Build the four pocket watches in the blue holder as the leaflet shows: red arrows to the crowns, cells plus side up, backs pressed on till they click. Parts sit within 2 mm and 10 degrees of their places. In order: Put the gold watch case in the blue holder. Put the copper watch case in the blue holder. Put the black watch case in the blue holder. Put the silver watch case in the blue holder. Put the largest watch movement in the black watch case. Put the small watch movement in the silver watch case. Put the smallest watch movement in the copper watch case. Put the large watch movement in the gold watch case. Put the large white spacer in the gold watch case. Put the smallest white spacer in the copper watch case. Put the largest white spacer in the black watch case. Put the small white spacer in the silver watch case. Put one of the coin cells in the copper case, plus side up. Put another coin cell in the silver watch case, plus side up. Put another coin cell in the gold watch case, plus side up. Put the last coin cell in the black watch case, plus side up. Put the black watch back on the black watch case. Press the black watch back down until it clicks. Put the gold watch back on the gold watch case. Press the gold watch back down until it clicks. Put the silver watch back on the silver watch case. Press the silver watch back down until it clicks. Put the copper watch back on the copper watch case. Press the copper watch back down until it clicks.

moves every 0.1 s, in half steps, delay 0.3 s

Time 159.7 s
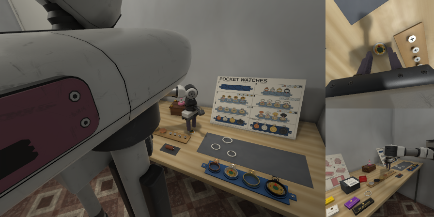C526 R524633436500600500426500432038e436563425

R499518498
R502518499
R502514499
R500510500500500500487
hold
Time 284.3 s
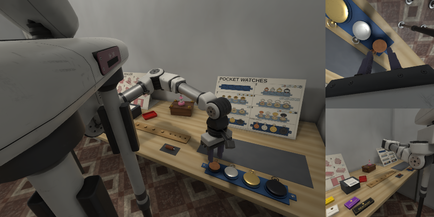C526 R536618365500600500408500461050e483551437

R500476500
hold
hold
hold
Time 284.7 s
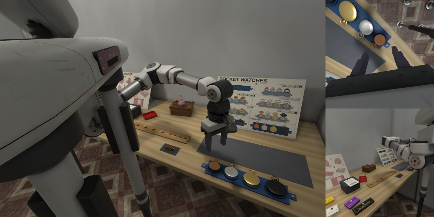C526 R536606365500600500408500461060e481546436

hold
hold
R501502502
hold
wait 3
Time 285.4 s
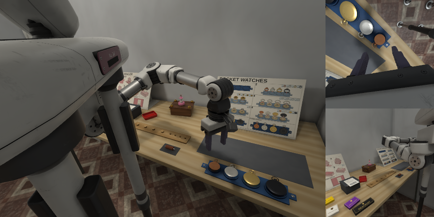C526 R536606365500600500408500461060e481546436

hold
hold
hold
hold
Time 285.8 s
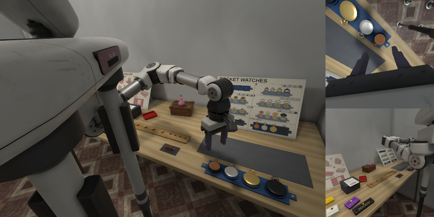C526 R536606365500600500408500461060e481546436

hold
hold
hold
hold
